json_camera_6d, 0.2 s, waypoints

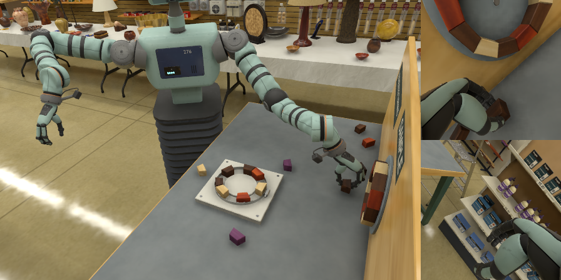R -531 -8 983, 7 82 56, -37 54 -75, 41, tips 12 12 104, 17 66 105, 4 67 105. L 420 135 886, 7 83 56, -92 -16 35, 20, tips 13 -23 104, 17 -55 105, 3 -56 105. Base. Camera 676, -8 -83 -56
{"right": {"position": [-0.531, -0.008, 0.983], "rotation": [0.928, 0.152, -0.341, -0.366, 0.544, -0.755], "gripper": 0.041, "thumb": [0.012, 0.012, 0.104], "index": [0.017, 0.066, 0.105], "middle": [0.004, 0.067, 0.105]}, "left": {"position": [0.420, 0.135, 0.886], "rotation": [-0.380, 0.540, -0.751, -0.922, -0.157, 0.354], "gripper": 0.020, "thumb": [0.013, -0.023, 0.104], "index": [0.017, -0.055, 0.105], "middle": [0.003, -0.056, 0.105]}, "base": [0.000, 0.000, 0.000]}

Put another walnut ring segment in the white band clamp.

{"right": {"position": [-0.531, -0.008, 0.983], "rotation": [0.928, 0.151, -0.341, -0.366, 0.545, -0.754], "gripper": 0.041, "thumb": [0.013, 0.012, 0.104], "index": [0.017, 0.066, 0.105], "middle": [0.004, 0.067, 0.105]}, "left": {"position": [0.390, 0.117, 0.871], "rotation": [-0.435, 0.538, -0.723, -0.897, -0.190, 0.398], "gripper": 0.005, "thumb": [0.015, -0.044, 0.097], "index": [0.017, -0.042, 0.101], "middle": [0.003, -0.050, 0.103]}, "base": [0.000, 0.000, 0.000]}
